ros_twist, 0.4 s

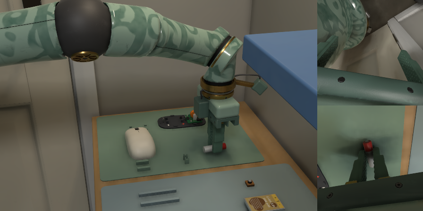R 422 -704 799, 0 0 -100, -84 -54 0, 13. L 18 252 527, 7 0 -100, 32 95 2, 110. Camera -280 -809 1256, 84 28 -46, 30 -95 -2

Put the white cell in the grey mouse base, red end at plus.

right_twist: {linear: {x: 0.000, y: 0.001, z: 0.010}, angular: {x: 0.01, y: 0.00, z: 0.00}}
right_gripper: {position: 0.000}
left_twist: {linear: {x: 0.000, y: 0.000, z: 0.000}, angular: {x: 0.00, y: 0.00, z: 0.00}}
left_gripper: {position: 0.110}
